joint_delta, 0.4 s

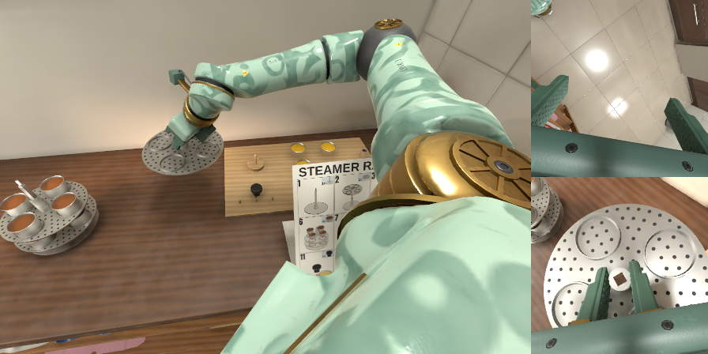R joints 101 68 -108 112 -135 58 33, 538 -332 240, 61 9 -78, 13 -99 -1, 23. L joints 135 24 -127 114 159 -113 108, 349 207 328, -19 48 -86, 4 88 48, 110. Torso joints 420. Base. Head -53 46. Camera 87 -66 608, 42 -56 -72, -80 -60 0

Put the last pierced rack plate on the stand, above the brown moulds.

R500499500499501500499477 L499500500499500500499500 B527524516
